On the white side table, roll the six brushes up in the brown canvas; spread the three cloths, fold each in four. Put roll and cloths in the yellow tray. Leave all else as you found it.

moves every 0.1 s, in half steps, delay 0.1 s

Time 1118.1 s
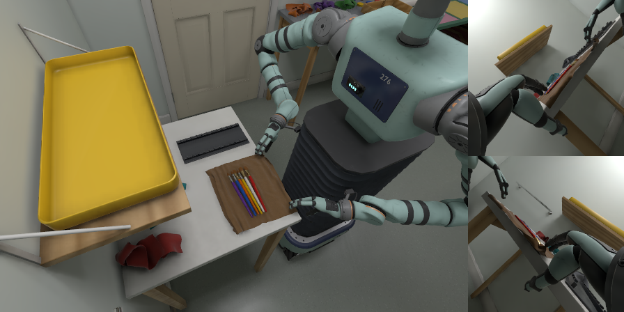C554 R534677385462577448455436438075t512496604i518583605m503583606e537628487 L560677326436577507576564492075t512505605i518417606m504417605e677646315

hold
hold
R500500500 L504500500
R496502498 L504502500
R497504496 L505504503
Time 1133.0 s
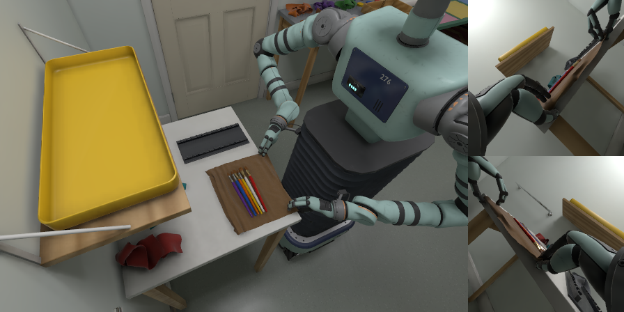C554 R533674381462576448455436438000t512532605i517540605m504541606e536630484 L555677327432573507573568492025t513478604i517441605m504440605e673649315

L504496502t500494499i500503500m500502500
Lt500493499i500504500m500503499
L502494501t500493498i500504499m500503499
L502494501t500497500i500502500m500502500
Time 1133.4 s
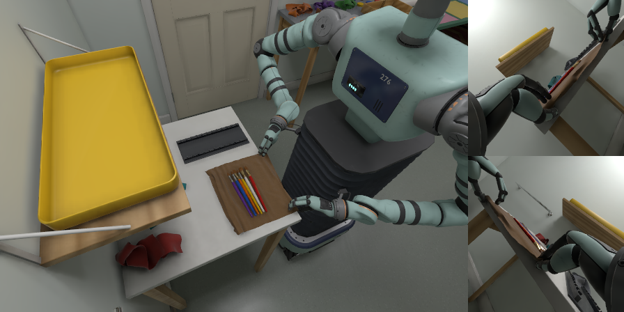C554 R533674381462576448455436438000t512532605i517540605m504541606e536630484 L555677328432573507573568492020t513475604i518443605m504442605e673648315

L502494501t500497500
L501494503i500501500m500501500
L501496503t500497500i500502500m500502500
L504496502t500497499m500502500
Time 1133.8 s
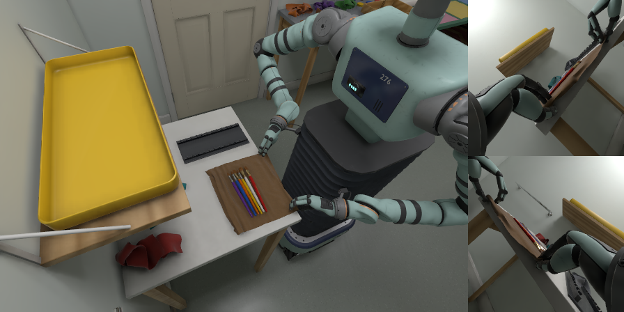C554 R533674381462576448455436438000t512532605i517540605m504541606e536630484 L556676328432573507573568492015t513472604i518445605m504444605e674648316

L504496502i500502500m500502500
L502496501t500497499i500503500m500503500
L502494501
L504494502t500498500
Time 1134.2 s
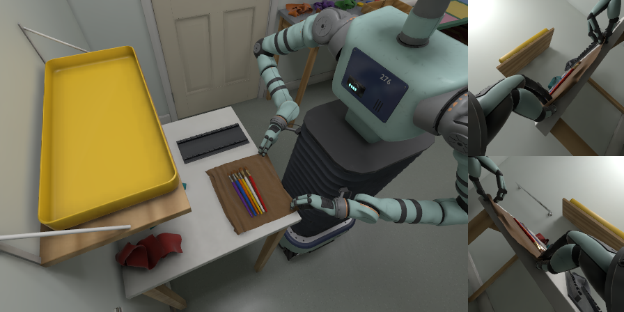C554 R533674381462576448455436438000t512532605i517540605m504541606e536630484 L556676328432573507573568492010t514469603i518448605m504446605e674648316

L503496504t500497499i500502499m500502499
Li500502499
L502496501t500497499i500502499
Lm500501500
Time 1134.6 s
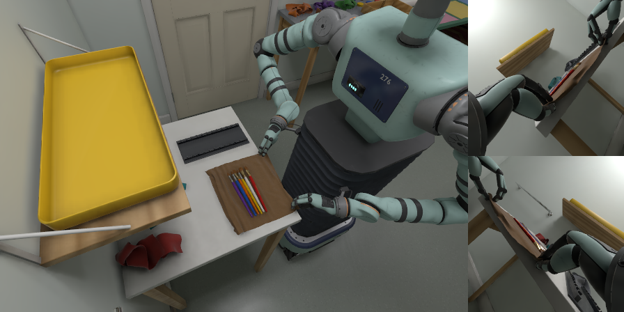C554 R533674381462576448455436438000t512532605i517540605m504541606e536630484 L556675329432573507573568492005t514467602i517451604m504449604e674648317

Lt500498500i500501500
hold
Lt500498500i500501500m500501500
Li500502500
Lt499501500i500501500
hold
Lt499500500
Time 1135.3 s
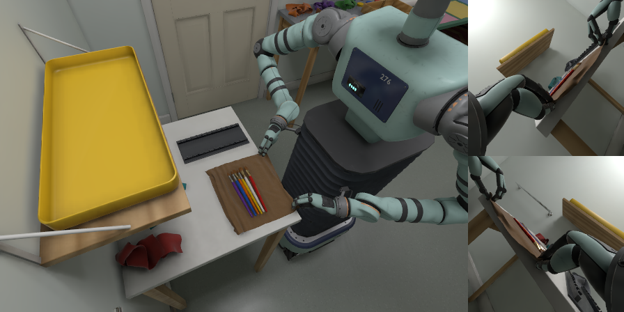C554 R533674381462576448455436438000t512532605i517540605m504541606e536630484 L557675329432573507573568492001t513465602i518452604m504450604e675648317

Lt500499500m500501500
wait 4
L500498500
hold
hold
R502498501
hold
R502496501 L502496501
R504496500
hold
Rt502511497i500495498 Lt500499500i500501500
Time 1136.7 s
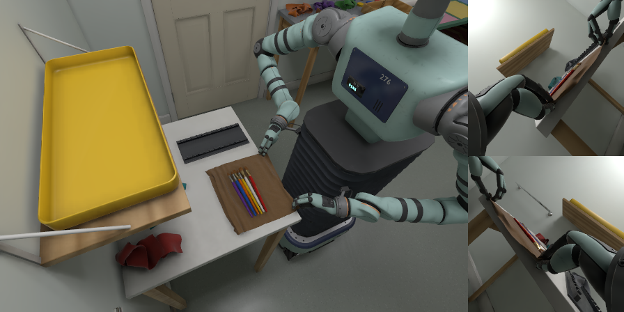C554 R533674381462577448455436438000t512532605i517541605m504541606e537630484 L557675329432573507573568492000t513465602i518452604m504451604e675648317

R502496501t502512496i500494498m500497498
Rt502513496i500493497 L503498499
Rm500496498
Rt502513496
